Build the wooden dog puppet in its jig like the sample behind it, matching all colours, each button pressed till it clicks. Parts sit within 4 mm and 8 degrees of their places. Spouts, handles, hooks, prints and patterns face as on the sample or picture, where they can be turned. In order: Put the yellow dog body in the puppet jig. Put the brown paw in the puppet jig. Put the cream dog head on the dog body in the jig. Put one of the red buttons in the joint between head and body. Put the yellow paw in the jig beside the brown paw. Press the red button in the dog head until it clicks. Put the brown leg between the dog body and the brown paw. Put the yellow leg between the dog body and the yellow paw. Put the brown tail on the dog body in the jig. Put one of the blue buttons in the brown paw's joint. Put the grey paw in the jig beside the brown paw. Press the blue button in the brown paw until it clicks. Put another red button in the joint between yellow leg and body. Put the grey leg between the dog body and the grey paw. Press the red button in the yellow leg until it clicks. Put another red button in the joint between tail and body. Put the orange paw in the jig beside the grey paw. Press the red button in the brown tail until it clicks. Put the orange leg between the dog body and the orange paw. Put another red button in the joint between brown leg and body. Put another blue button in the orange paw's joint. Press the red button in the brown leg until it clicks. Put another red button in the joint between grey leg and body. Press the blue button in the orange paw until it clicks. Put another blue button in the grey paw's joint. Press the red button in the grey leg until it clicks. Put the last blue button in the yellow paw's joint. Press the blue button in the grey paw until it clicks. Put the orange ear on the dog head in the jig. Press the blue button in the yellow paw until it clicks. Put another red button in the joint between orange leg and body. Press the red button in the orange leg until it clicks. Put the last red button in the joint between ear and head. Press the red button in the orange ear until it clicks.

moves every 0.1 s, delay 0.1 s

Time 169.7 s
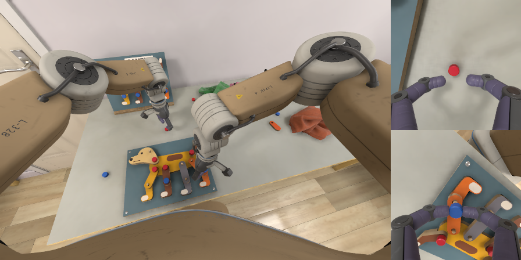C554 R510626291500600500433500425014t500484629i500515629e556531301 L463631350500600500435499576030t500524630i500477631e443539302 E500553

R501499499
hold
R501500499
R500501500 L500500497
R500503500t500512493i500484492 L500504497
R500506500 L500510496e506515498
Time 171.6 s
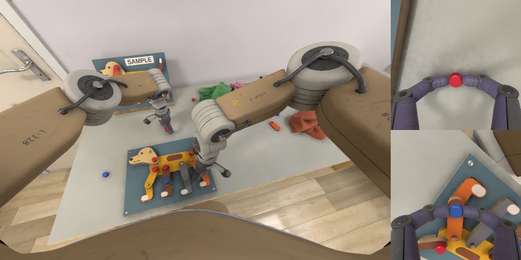C554 R510630292500600500433500426014t500484629i500515629e555535302 L463640350500600500435499576017t500517630i500483631e446547301 E500553

R500502499 Lt500489493i500519488
R500501498 Lt500490494i500517490
R500502498 Lt500487494i500520490
Li500520489
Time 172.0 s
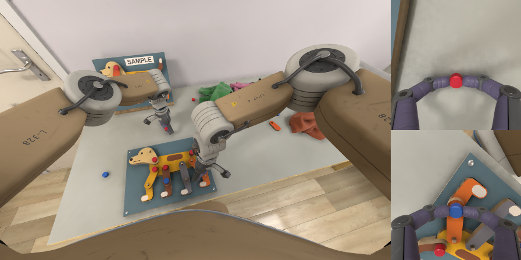C554 R510632292500600500433500425014t500484629i500515629e555536301 L463640350500600500435500576015t500517629i500485629e446547301 E500553

R501500499
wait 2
Rt500510494i500485493
Rt500504498i500493498
Rt500499500i500500501
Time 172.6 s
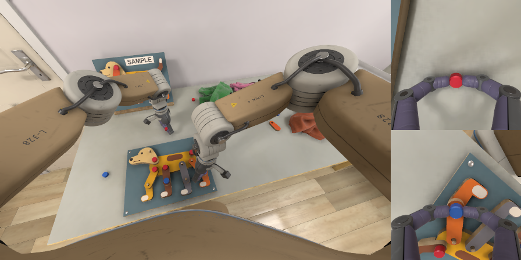C554 R510632292500600500433500425014t500485628i500515629e555536302 L463640350500600500435500576015t500516629i500485630e446547301 E500553

Rt500497500i500502500
Rt500496500i500504500
Rt500494500i500507500
R500499499t500494501i500508501
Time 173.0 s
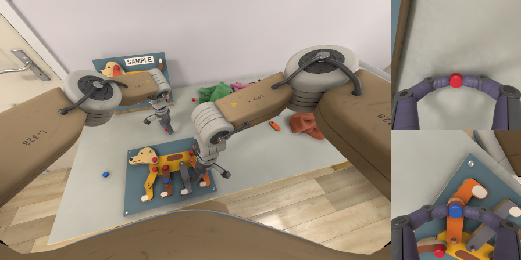C554 R510632292500600500433500425019t500481628i500517629e555536302 L463640350500600500435500576015t500516629i500485630e446547301 E500553

Rt500496502i500508502
Rt500499501
Ri500500501
hold
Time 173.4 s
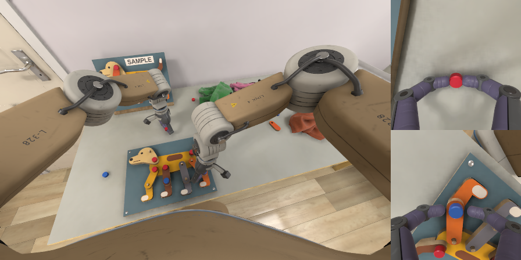C554 R510632292500600500433500425033t500476630i500525631e555536301 L463640350500600500435500576015t500516629i500485630e446547301 E500553

hold
R500498499
Ri500499500
R500497499
R501492499
R502487500
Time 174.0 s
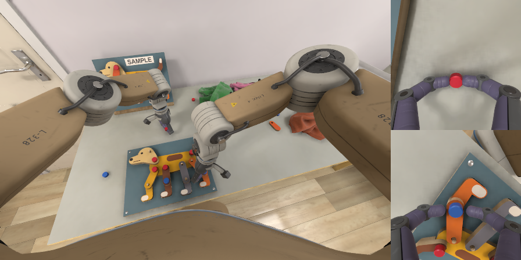C554 R510631292500600500433500425031t500476630i500523631e555536301 L463640350500600500435500576015t500516629i500485630e446547301 E500553

R505488503
R508491508
R509496509
R508501506
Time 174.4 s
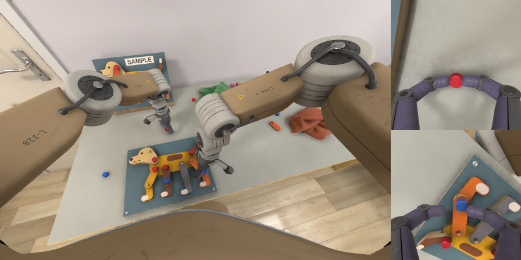C554 R512627294500600500433500425030t500476630i500523631e558533302 L463640350500600500435500576015t500516629i500485630e446547301 E500553

R505506503
R502510500
R501511499
R501513500
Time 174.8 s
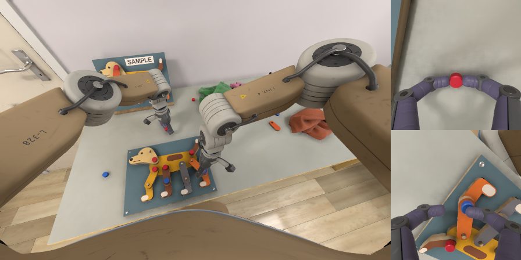C554 R513630295499600500433499425029t500476630i500521627e560534303 L463640350500600500435500576015t500516629i500485630e446547301 E500553

R502512501i500503506
R503511501i500504508
Ri500505510
Ri500505511
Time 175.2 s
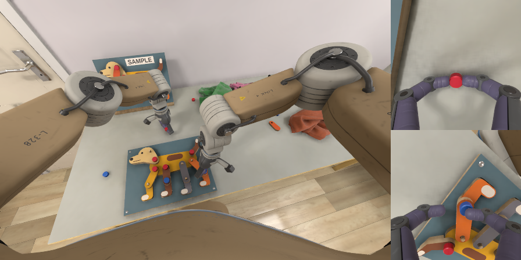C554 R513631296498600499434498425028t500476630i500521623e560535303 L463640350500600500435500576015t500516629i500485630e447547301 E500553

Ri500506512
Ri500506514
Ri500507515
R504504502i500509516 L500498499
R505496503i500509515 L501496499
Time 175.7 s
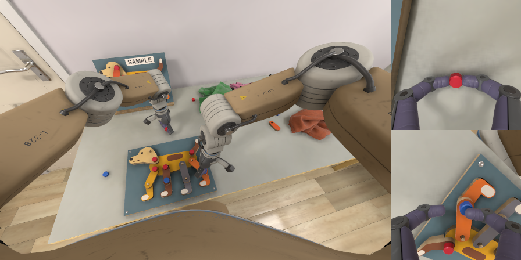C554 R513630296498600499434498425028t500476630i500520625e560535303 L463640350500600500435500576015t500516629i500485630e447548301 E500553

R505491502 L502492496
R503489500 L504488490
R504492499i500505504 L509486475
R508494500i500502500 L516485460
